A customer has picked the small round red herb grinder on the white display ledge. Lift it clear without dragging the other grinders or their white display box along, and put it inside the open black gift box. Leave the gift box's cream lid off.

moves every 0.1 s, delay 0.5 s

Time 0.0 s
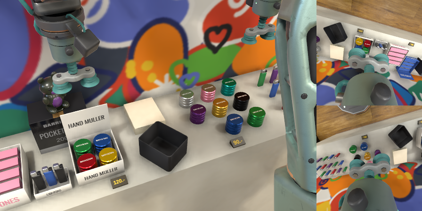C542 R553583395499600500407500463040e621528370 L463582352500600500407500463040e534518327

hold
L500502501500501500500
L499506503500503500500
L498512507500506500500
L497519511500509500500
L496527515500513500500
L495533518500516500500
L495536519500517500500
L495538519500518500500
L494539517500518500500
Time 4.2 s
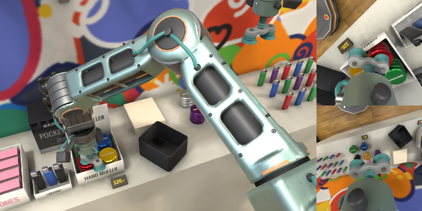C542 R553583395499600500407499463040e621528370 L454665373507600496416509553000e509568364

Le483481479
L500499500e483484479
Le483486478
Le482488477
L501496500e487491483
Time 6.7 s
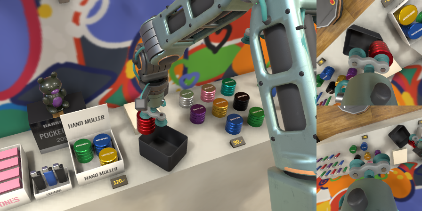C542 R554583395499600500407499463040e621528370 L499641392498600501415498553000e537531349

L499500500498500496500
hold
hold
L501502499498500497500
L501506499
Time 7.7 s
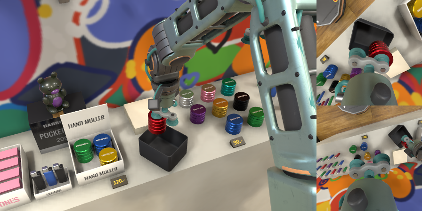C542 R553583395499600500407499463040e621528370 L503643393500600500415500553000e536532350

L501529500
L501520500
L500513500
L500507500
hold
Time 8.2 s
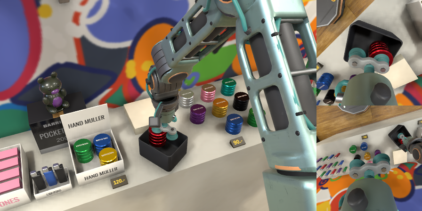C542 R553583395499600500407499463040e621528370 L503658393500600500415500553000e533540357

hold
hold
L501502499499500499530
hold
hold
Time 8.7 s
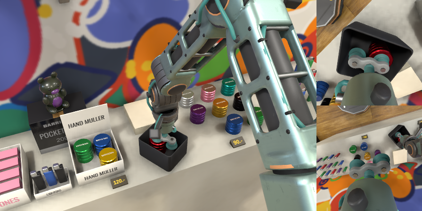C542 R553583395499600500407499463040e621528370 L503666393499600500415499553000e531546361

hold
hold
hold
L500499500
L500496500
L500491500
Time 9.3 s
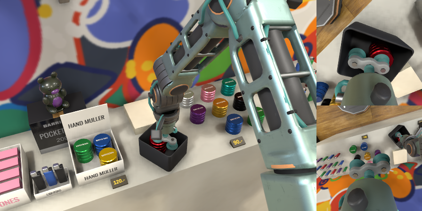C542 R553583395499600500407499463040e621528370 L503667393499600500415499553040e531547362

L500483500
L500475500
L501467499
L502460497
L503458494
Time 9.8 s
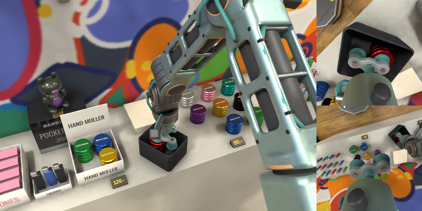C542 R553583395499600500407499463040e621528370 L503666393500600500415500553040e531546361

L504461491
L505468490
L505476491
L503484493500500500500
L502491496
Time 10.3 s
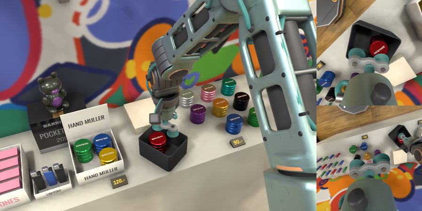C542 R553583395499600500407500463040e621528370 L503649392500600500415500553040e536533351

L501496498
hold
hold
hold
hold
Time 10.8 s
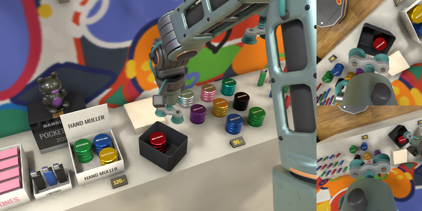C542 R553583395499600500407500463040e621528370 L505635388500600500415500553040e540526344

hold
hold
hold
hold
hold
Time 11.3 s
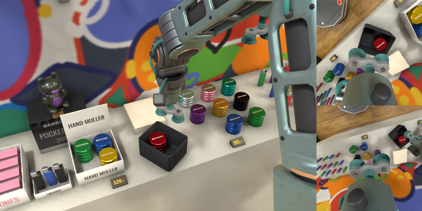C542 R553583395499600500407500463040e621528370 L506634387500600500415500553040e541525343

hold
hold
hold
hold
hold
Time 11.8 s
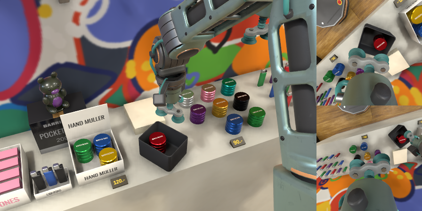C542 R553583395499600500407500463040e621528370 L506634387500600500415500553040e541525343

done
